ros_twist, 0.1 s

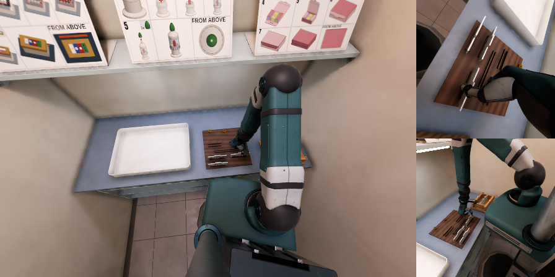R 432 46 114, 15 -57 -81, 14 82 -55, 0, tips 64 32 115, 21 44 118, 5 36 71. Base. Camera 4 185 964, 47 9 -88, 18 -98 0

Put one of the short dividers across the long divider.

twist: {linear: {x: 0.001, y: -0.009, z: -0.021}, angular: {x: 0.00, y: 0.00, z: 0.00}}
gripper: {position: 0.000}
thumb: {thumb_x: 0.011, thumb_y: -0.009, thumb_z: -0.001}
index: {index_x: 0.000, index_y: 0.000, index_z: 0.000}
middle: {middle_x: 0.000, middle_y: 0.000, middle_z: 0.000}
cmd_vel: {linear: {x: 0.000, y: 0.000}, angular: {z: 0.00}}
